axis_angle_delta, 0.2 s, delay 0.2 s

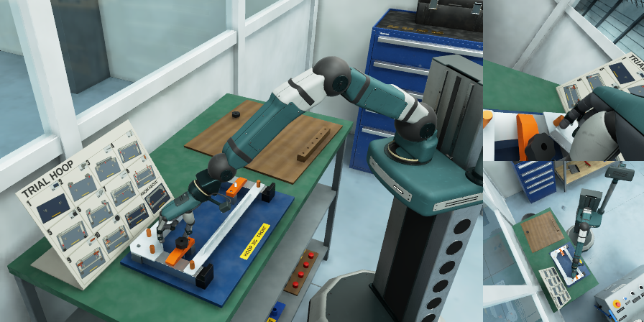R 783 18 906, 16 0 -99, 99 0 16, 32, tips 10 13 124, 15 77 126, 6 44 74. Base. Camera 896 926 1746, -26 -79 -55, -95 31 1

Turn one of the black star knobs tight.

position: -0.4 2.5 -0.1; rotation: -0.05 0.00 1.00 1.9; gripper: 3.2; thumb: 0.6 0.0 0.1; index: 0.0 0.0 0.0; middle: 0.0 0.0 0.0
base: 0.0 0.0 0.0
